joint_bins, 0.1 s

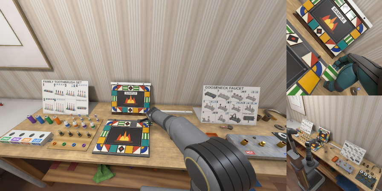R joints -38 7 -16 115 -26 25 40, 490 151 82, 2 0 -100, 100 4 2, 39, tips 13 14 104, 18 65 105, 3 66 105. Torso joints 364. Base. Camera 28 165 616, 83 6 -55, 7 -100 0

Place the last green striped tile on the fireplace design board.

122 140 130 114 125 133 140 76 128 128 128 128 128 128 128 128 128 128 128 128 128
